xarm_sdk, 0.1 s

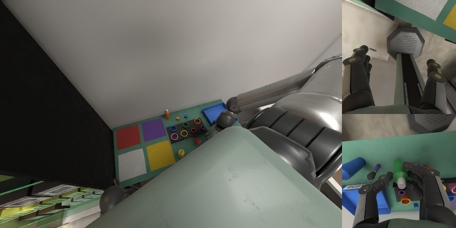R 229 -442 80, 1 0 -100, 27 96 0, 29, tips 0 -21 144, 23 17 145, 0 25 147, -23 17 145. L 211 105 102, 0 0 -100, 0 -100 0, 126, tips 0 76 145, 23 -74 147, 0 -74 147, -23 -74 147. Base. Camera 107 -48 806, 48 -32 -82, -55 -83 -1
right.set_servo_cartesian([228.9, -442.3, 79.5, 179.9, 0.5, 164.4])
right.set_gripper_position(194)
right.move_thumb(0.0, -21.3, 143.8)
right.move_index(23.0, 16.5, 145.1)
right.move_middle(0.0, 25.2, 146.7)
right.move_ring(-23.0, 16.5, 145.1)
left.set_servo_cartesian([210.7, 105.3, 101.6, -179.8, 0.0, 0.0])
left.set_gripper_position(850)
left.move_thumb(0.0, 75.8, 144.9)
left.move_index(23.0, -74.1, 146.5)
left.move_middle(0.0, -74.1, 146.5)
left.move_ring(-23.0, -74.1, 146.5)
base.move(0.0, 0.0, 0.0)

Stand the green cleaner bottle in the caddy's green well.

right.set_servo_cartesian([228.8, -442.0, 103.6, 179.9, 0.5, 164.4])
right.set_gripper_position(97)
right.move_thumb(0.0, -15.0, 141.9)
right.move_index(23.0, 16.3, 144.5)
right.move_middle(0.0, 14.6, 143.9)
right.move_ring(-23.0, 16.3, 144.5)
left.set_servo_cartesian([210.7, 105.5, 101.6, -179.9, 0.0, 0.0])
